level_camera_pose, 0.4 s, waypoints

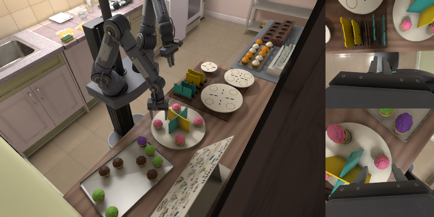R -61 892 760, -1 99 -10, -100 -1 8, 69. L 22 765 1082, 13 98 -13, -68 0 -73, 13. Base. Camera 988, -3 73 68, 100 4 0
R485723440499599490400499508069 L505691520513598487432500427013 B500500500

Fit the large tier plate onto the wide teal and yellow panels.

R494707447499598520412490546069 L506691520513598488432500427013
